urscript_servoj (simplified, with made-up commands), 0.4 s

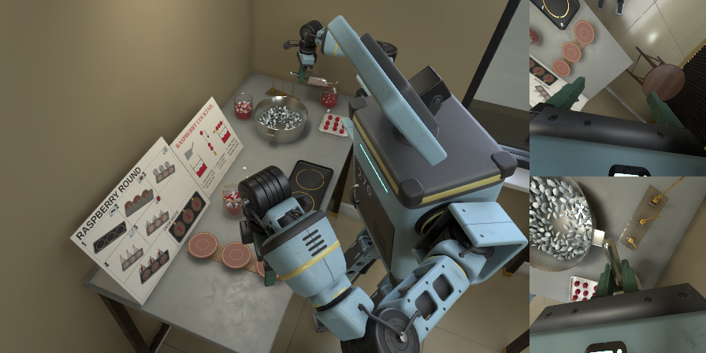R joints 109 127 -95 79 -89 86 -42, 56 -783 1011, 12 0 -99, -9 -100 -1, 15. L joints 114 35 -69 95 104 -116 65, 440 180 1248, 0 0 -100, 1 100 0, 110. Torso joints 500. Base. Camera 542 608 1970, -16 -66 -74, -98 22 1
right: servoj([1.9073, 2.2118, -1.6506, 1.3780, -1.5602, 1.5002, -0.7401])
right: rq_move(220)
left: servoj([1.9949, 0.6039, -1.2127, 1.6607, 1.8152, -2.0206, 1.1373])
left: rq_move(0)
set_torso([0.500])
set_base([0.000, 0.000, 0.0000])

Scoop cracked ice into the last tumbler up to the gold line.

right: servoj([1.9503, 2.2846, -1.6235, 1.3991, -1.5117, 1.4643, -0.7990])
right: rq_move(255)
left: servoj([1.9949, 0.6035, -1.2131, 1.6598, 1.8146, -2.0206, 1.1365])
set_base([0.000, 0.000, 0.0002])
